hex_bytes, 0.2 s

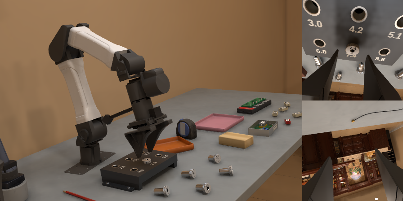R -291 369 681, 81 56 -18, 25 -5 97, 75. L -47 416 1207, 23 96 -18, 61 0 79, 48. Camera 488, -1 22 98, 100 6 0

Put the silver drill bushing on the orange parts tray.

80080080080080080000080C7FA8A68007D2801683
